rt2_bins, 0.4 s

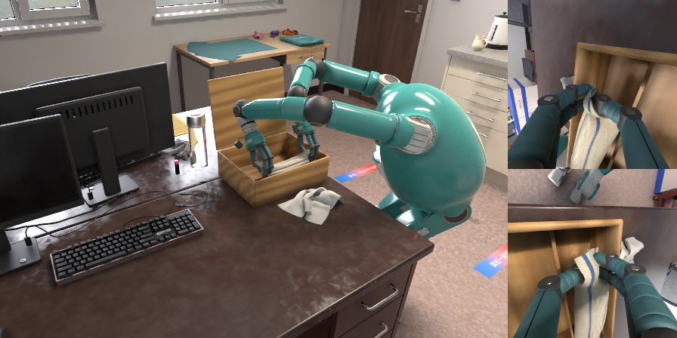R 413 119 107, -27 31 -91, -60 69 41, 0, tips 0 -7 145, 12 9 147, -12 11 146. L 570 257 109, -40 47 -78, 59 -52 -62, 0, tips 0 2 145, 12 -9 146, -12 -9 145. Base. Camera 472 1425 810, 10 -86 -51, -99 -12 1

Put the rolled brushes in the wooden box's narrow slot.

0 127 127 120 128 128 128 255 128 128 128 128 128 128 128 128 128 128 128 121 128 128 128 255 128 128 128 128 128 128 128 128 128 128 128 128
